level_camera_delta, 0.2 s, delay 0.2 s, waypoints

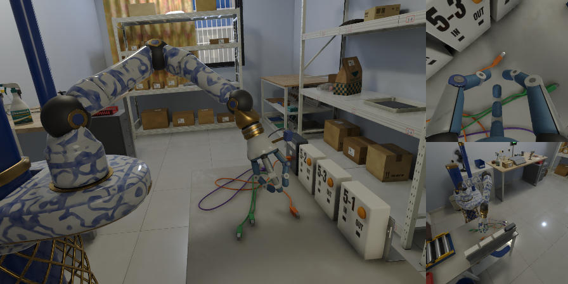R 152 353 630, 35 87 -35, -89 19 -42, 25, tips 0 -20 146, 17 10 147, -18 11 146. Base. Camera 1224, -2 32 95, 100 8 0

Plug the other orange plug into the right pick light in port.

R495524505501506499498t500501500i500500499m501499500 B500500500
